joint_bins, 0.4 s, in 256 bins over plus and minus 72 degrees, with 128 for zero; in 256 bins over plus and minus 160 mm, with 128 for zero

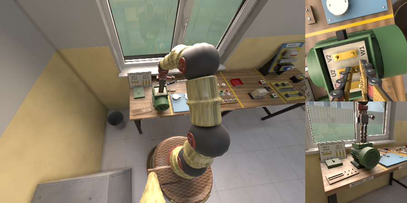R joints -4 15 30 90 0 45 -76, 601 44 208, -1 0 -100, -98 18 1, 14. Torso joints 254. Camera 46 185 950, 51 -6 -86, -11 -99 0

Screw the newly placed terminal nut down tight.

128 129 128 128 129 128 42 1 128
